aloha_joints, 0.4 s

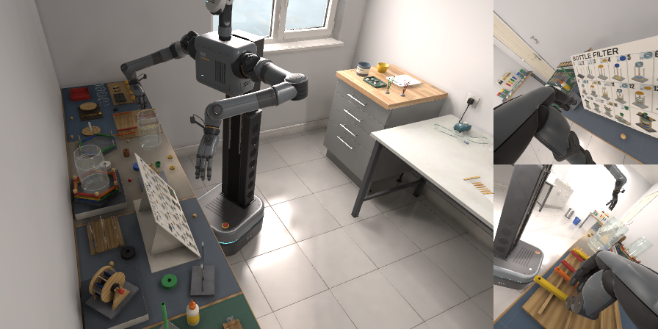R joints -37 56 25 74 112 -90 -118, 162 -583 56, 6 14 -99, 34 93 15, 18, tips 17 30 123, 25 65 125, 6 64 124, -13 40 66. L joints 50 91 -55 111 -122 67 -108, 544 340 272, 0 1 -100, -87 -50 0, 96, tips 17 13 122, 29 -106 123, 6 -107 125, -18 -107 121. Torso joints 771. Base. Camera 1332 1136 1143, -64 -47 -61, -63 78 6
[0.878, 1.592, -0.954, 1.931, -2.124, 1.165, -1.885, 1.00, 0.017, 0.013, 0.122, 0.029, -0.106, 0.123, 0.006, -0.107, 0.125, -0.018, -0.107, 0.121, -0.652, 0.973, 0.438, 1.297, 1.950, -1.573, -2.056, 0.19, 0.017, 0.030, 0.123, 0.025, 0.065, 0.125, 0.006, 0.064, 0.124, -0.013, 0.040, 0.066, 0.771, 0.000, 0.000, 0.000]

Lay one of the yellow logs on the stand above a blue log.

[0.879, 1.591, -0.954, 1.930, -2.124, 1.165, -1.885, 1.00, 0.017, 0.013, 0.122, 0.029, -0.106, 0.123, 0.006, -0.107, 0.125, -0.018, -0.107, 0.121, -0.625, 0.964, 0.417, 1.267, 1.933, -1.566, -2.070, 0.19, 0.017, 0.030, 0.123, 0.025, 0.065, 0.125, 0.006, 0.064, 0.125, -0.013, 0.040, 0.066, 0.771, 0.000, 0.000, 0.000]
